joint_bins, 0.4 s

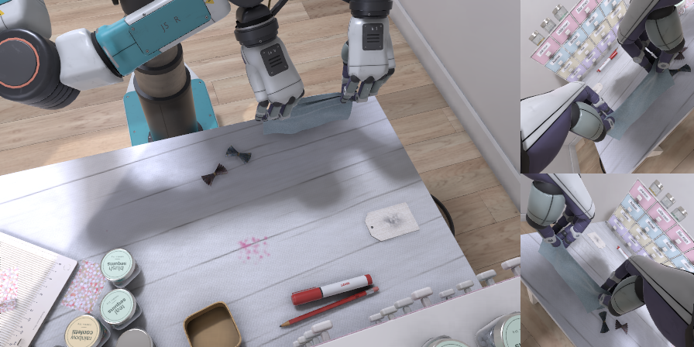R joints 69 1 -77 105 31 -100 75, 433 179 858, -5 0 -100, 96 26 -5, 0, tips 16 40 122, 22 53 121, 4 51 124, -13 48 119, -28 50 106. L joints 6 46 11 131 50 -91 13, 426 312 857, -5 0 -100, -98 20 5, 0, tips 16 -46 119, 22 -60 122, 4 -56 122, -12 -54 120, -28 -56 107. Torso joints 327. Camera 823 -4 1405, -45 18 -88, 30 95 5

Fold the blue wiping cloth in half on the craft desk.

130 128 133 123 152 128 130 0 128 128 128 128 128 128 128 128 128 128 128 128 128 128 128 137 133 122 123 140 111 135 0 128 128 128 128 128 128 128 128 128 128 128 128 128 128 128 128
